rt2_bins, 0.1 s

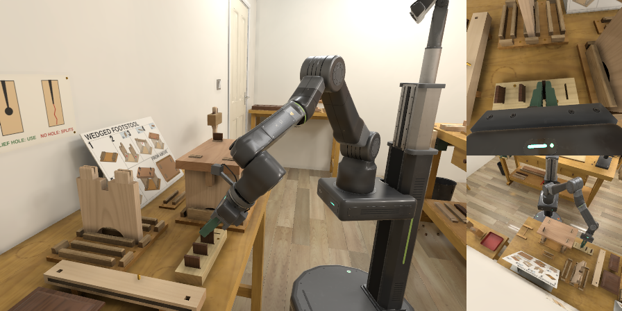R 662 403 61, 62 -22 -76, -32 -95 1, 5. Base. Camera 643 1052 441, -7 -96 -27, -100 7 1

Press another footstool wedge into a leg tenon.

0 127 126 144 128 128 128 255 128 128 128
